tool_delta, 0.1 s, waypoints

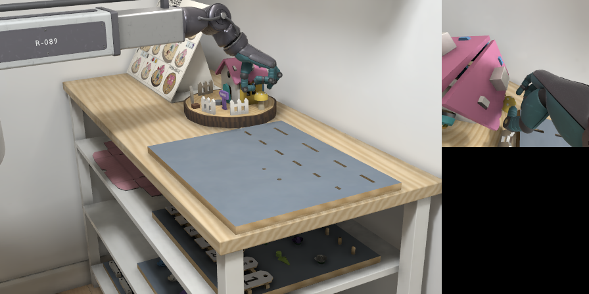R 92 427 1503, 5 100 0, 98 -5 18, 13, tips 17 25 104, 18 70 106, 7 36 86, -8 31 78, -18 32 70. Base. Camera 505, -1 36 93, 100 3 0

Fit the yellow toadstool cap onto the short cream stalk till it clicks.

R500500502500500500494t500503500i500493499m500500500r500500500l500500500 B500500500
